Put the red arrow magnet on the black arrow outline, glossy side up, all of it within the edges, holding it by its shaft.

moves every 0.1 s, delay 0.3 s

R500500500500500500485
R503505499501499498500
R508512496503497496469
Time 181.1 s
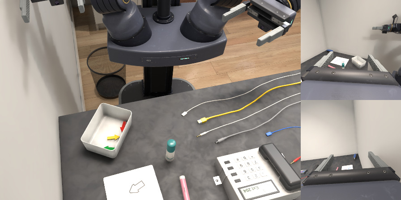C553 R444593378523507403403505477110e447564507 L553612389417507445445504583110e590556478

R515524493505494491500
R523537490508491486460
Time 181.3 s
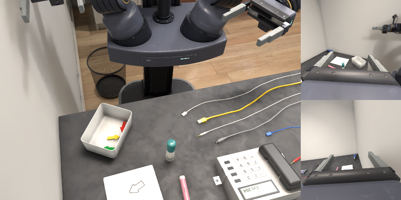C553 R444594378524507403403506477110e447564507 L553613389417507445445504583110e590556478

R528547489511490481465
R529552490513491478464
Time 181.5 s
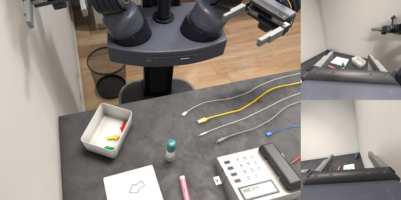C553 R446597377527509404404510474106e446563505 L553613389417507445445504583110e590556478

R528555491515495478500
R525555493516498479477
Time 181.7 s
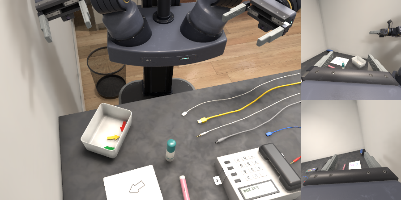C553 R452606374535511407408523468078e442561498 L553613389417507445445504583110e590556478

R523558495518501483500 L500499501
R519558495520503489483
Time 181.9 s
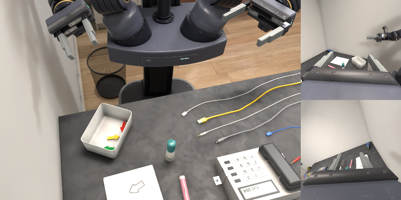C553 R458618372542514411416542467049e438557486 L553613389417507445445504583110e590556478

R517559496523504495500
R514559498526504502500
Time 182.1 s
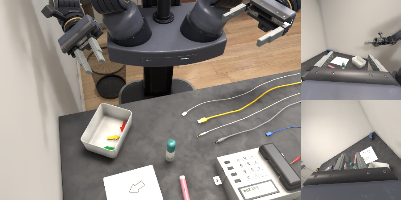C553 R463630370545519413424558473033e434556471 L553613389417507445445504583110e590556478

R512554500527503510500
R510545500527501516500
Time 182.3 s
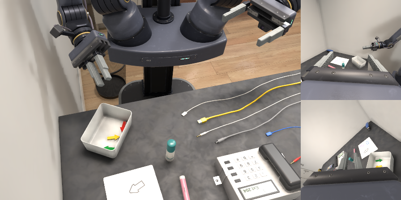C553 R467643369545529416427567485018e432557457 L553613389417507445445504583110e590556478

R507532502526499517500
R505520503525497518500
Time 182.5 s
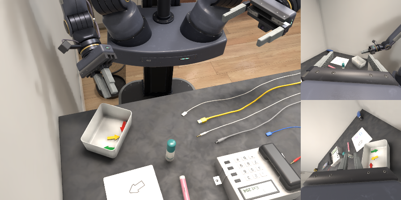C553 R470656368541547422425566500018e432558448 L553613389417507445445504583110e590556478

R502511504523497518500e510499493
R500505504521497517500e504502490
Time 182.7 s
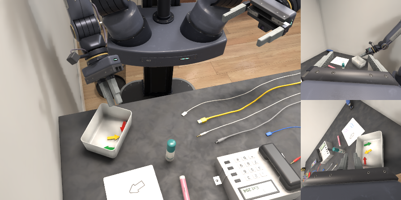C553 R472665368534566433417555512018e434559443 L553613389417507445445504583110e590556478

R498504504519496515500e502504486
R499505505519495512500
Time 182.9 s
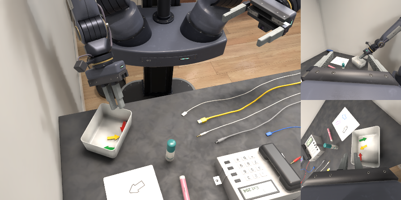C553 R473669369527580447411541518018e437558441 L553613389417507445445504583110e590556478

R499507505516496508500
R499509505514496505500
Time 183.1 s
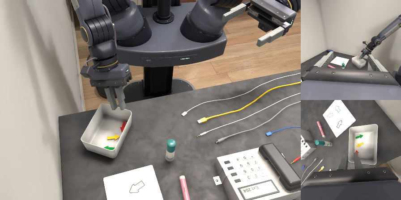C553 R473669369517590460406527521018e438558439 L553613389417507445445504583110e590556478

R500509504511497503500
R500508502507498502500
